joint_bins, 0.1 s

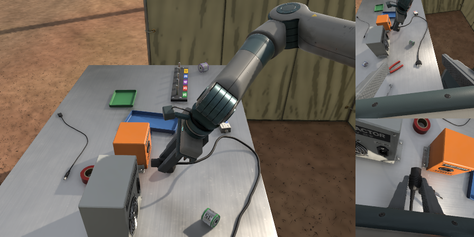R joints 93 68 -109 118 -130 71 64, 617 -461 84, 47 -25 -85, -12 -97 22, 28. L joints 72 35 -40 108 -69 87 -21, 535 53 364, -11 -76 -64, -99 11 4, 128. Torso joints 731. Camera 609 131 630, -4 -83 -56, -100 7 -2

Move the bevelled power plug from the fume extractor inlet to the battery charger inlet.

127 137 130 122 141 112 117 0 128 128 128 128 128 128 128 255 128
